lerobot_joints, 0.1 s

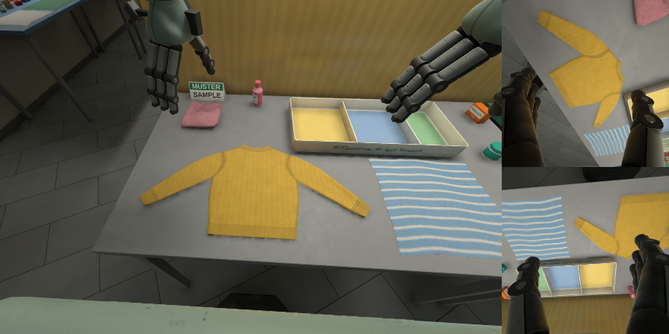R joints -7 146 37 113 -79 59 53, 403 -271 373, 0 0 -100, 0 100 0, 126, tips 0 -75 145, 23 74 147, 0 74 147, -23 74 147. L joints 147 19 -128 92 -76 51 -55, 525 152 322, 0 1 -100, 90 -44 0, 126, tips 0 76 145, 23 -74 147, 0 -74 147, -23 -74 147. Torso joints 659. Base. Head 3 52. Camera 129 3 559, 61 3 -79, 5 -100 0
{"right_j1.pos": -6.7, "right_j2.pos": 146.4, "right_j3.pos": 37.4, "right_j4.pos": 113.0, "right_j5.pos": -78.5, "right_j6.pos": 58.8, "right_j7.pos": 53.2, "right_grip.pos": 100, "right_thumb_x.pos": 0.0, "right_thumb_y.pos": -75.3, "right_thumb_z.pos": 145.1, "right_index_x.pos": 23.0, "right_index_y.pos": 73.6, "right_index_z.pos": 146.7, "right_middle_x.pos": 0.0, "right_middle_y.pos": 73.6, "right_middle_z.pos": 146.7, "right_ring_x.pos": -23.0, "right_ring_y.pos": 73.6, "right_ring_z.pos": 146.7, "left_j1.pos": 146.5, "left_j2.pos": 18.8, "left_j3.pos": -128.0, "left_j4.pos": 92.1, "left_j5.pos": -75.7, "left_j6.pos": 51.4, "left_j7.pos": -54.8, "left_grip.pos": 100, "left_thumb_x.pos": 0.0, "left_thumb_y.pos": 75.7, "left_thumb_z.pos": 144.9, "left_index_x.pos": 23.0, "left_index_y.pos": -74.0, "left_index_z.pos": 146.6, "left_middle_x.pos": 0.0, "left_middle_y.pos": -74.0, "left_middle_z.pos": 146.6, "left_ring_x.pos": -23.0, "left_ring_y.pos": -74.0, "left_ring_z.pos": 146.6, "t1.pos": 659.3, "forward.pos": 0.0, "left.pos": 0.0, "turn_left.pos": 0.0, "pan.pos": 2.9, "tilt.pos": 52.0}

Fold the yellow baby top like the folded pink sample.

{"right_j1.pos": -6.7, "right_j2.pos": 146.4, "right_j3.pos": 37.4, "right_j4.pos": 113.0, "right_j5.pos": -78.5, "right_j6.pos": 58.8, "right_j7.pos": 53.2, "right_grip.pos": 100, "right_thumb_x.pos": 0.0, "right_thumb_y.pos": -75.3, "right_thumb_z.pos": 145.1, "right_index_x.pos": 23.0, "right_index_y.pos": 73.6, "right_index_z.pos": 146.8, "right_middle_x.pos": 0.0, "right_middle_y.pos": 73.6, "right_middle_z.pos": 146.8, "right_ring_x.pos": -23.0, "right_ring_y.pos": 73.6, "right_ring_z.pos": 146.8, "left_j1.pos": 142.7, "left_j2.pos": 19.4, "left_j3.pos": -126.8, "left_j4.pos": 91.3, "left_j5.pos": -75.3, "left_j6.pos": 47.7, "left_j7.pos": -37.4, "left_grip.pos": 100, "left_thumb_x.pos": 0.0, "left_thumb_y.pos": 75.7, "left_thumb_z.pos": 144.9, "left_index_x.pos": 23.0, "left_index_y.pos": -74.0, "left_index_z.pos": 146.6, "left_middle_x.pos": 0.0, "left_middle_y.pos": -74.0, "left_middle_z.pos": 146.6, "left_ring_x.pos": -23.0, "left_ring_y.pos": -74.0, "left_ring_z.pos": 146.6, "t1.pos": 659.7, "forward.pos": 0.0, "left.pos": 0.0, "turn_left.pos": 0.0, "pan.pos": 3.0, "tilt.pos": 52.0}
